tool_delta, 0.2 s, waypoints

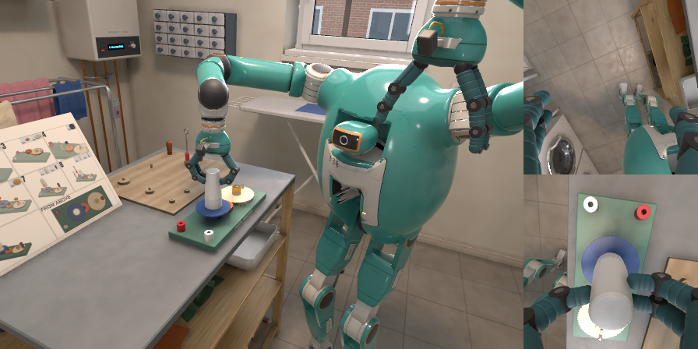R -108 406 803, -1 100 -1, -97 -1 24, 32, tips 0 -25 130, 12 23 131, -12 23 131. L 250 135 483, 0 100 0, -65 0 76, 126, tips 0 75 145, 12 -74 147, -12 -74 147. Base. Camera 540, 2 42 91, 100 -5 0

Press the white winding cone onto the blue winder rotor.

R500500506500500500485t500514493i500487494m500486494 B500500500
